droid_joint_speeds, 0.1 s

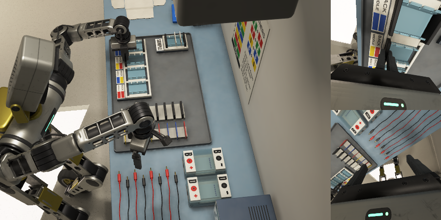R joints 137 1 -126 49 -35 100 -142, 490 -44 332, 0 0 -100, 0 -100 0, 110. L joints -55 55 74 115 -102 110 -76, 194 540 56, 0 0 -100, 92 39 0, 7. Torso joints 330. Base. Camera 748 -671 1559, -16 54 -83, 96 29 0

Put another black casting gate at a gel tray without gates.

[0.00, 0.00, 0.00, -0.01, 0.00, 0.00, 0.00, 0.00, -0.01, -0.02, -0.07, -0.02, -0.04, -0.07, -0.02, 0.96, 0.000, 0.000, 0.000, 0.00]
